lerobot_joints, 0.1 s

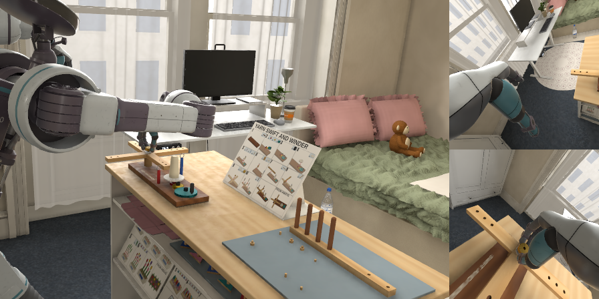R joints 103 6 -91 73 101 -53 -33, 705 280 114, 0 0 -100, -6 100 0, 25, tips 22 34 153, 33 79 154, 9 79 153. L joints 71 119 -40 130 80 -67 61, 454 577 381, 0 0 -100, -82 -57 0, 119, tips 21 14 152, 30 -130 154, 6 -130 154. Torso joints 486. Base. Camera -526 -1398 755, 68 67 -29, 71 -70 7
{"right_j1.pos": 103.1, "right_j2.pos": 6.2, "right_j3.pos": -90.8, "right_j4.pos": 73.4, "right_j5.pos": 100.7, "right_j6.pos": -53.2, "right_j7.pos": -32.7, "right_grip.pos": 21, "right_thumb_x.pos": 22.0, "right_thumb_y.pos": 33.8, "right_thumb_z.pos": 153.0, "right_index_x.pos": 33.2, "right_index_y.pos": 79.5, "right_index_z.pos": 153.7, "right_middle_x.pos": 9.0, "right_middle_y.pos": 79.2, "right_middle_z.pos": 153.5, "left_j1.pos": 70.7, "left_j2.pos": 118.9, "left_j3.pos": -39.7, "left_j4.pos": 130.1, "left_j5.pos": 80.4, "left_j6.pos": -66.8, "left_j7.pos": 61.3, "left_grip.pos": 100, "left_thumb_x.pos": 21.5, "left_thumb_y.pos": 13.7, "left_thumb_z.pos": 151.9, "left_index_x.pos": 29.9, "left_index_y.pos": -129.7, "left_index_z.pos": 153.6, "left_middle_x.pos": 5.8, "left_middle_y.pos": -130.2, "left_middle_z.pos": 154.5, "t1.pos": 485.7, "forward.pos": 0.0, "left.pos": 0.0, "turn_left.pos": 0.0}

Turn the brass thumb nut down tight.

{"right_j1.pos": 106.6, "right_j2.pos": 7.8, "right_j3.pos": -96.2, "right_j4.pos": 79.2, "right_j5.pos": 91.4, "right_j6.pos": -45.6, "right_j7.pos": -9.4, "right_grip.pos": 7, "right_thumb_x.pos": 22.8, "right_thumb_y.pos": 52.2, "right_thumb_z.pos": 148.2, "right_index_x.pos": 32.6, "right_index_y.pos": 74.6, "right_index_z.pos": 152.3, "right_middle_x.pos": 9.0, "right_middle_y.pos": 74.6, "right_middle_z.pos": 152.0, "left_j1.pos": 70.7, "left_j2.pos": 118.9, "left_j3.pos": -39.8, "left_j4.pos": 130.0, "left_j5.pos": 80.4, "left_j6.pos": -66.7, "left_j7.pos": 61.2, "left_grip.pos": 100, "left_thumb_x.pos": 21.5, "left_thumb_y.pos": 13.7, "left_thumb_z.pos": 151.9, "left_index_x.pos": 29.9, "left_index_y.pos": -129.7, "left_index_z.pos": 153.6, "left_middle_x.pos": 5.8, "left_middle_y.pos": -130.2, "left_middle_z.pos": 154.5, "t1.pos": 485.6, "forward.pos": -0.1, "left.pos": 0.0, "turn_left.pos": 0.0}
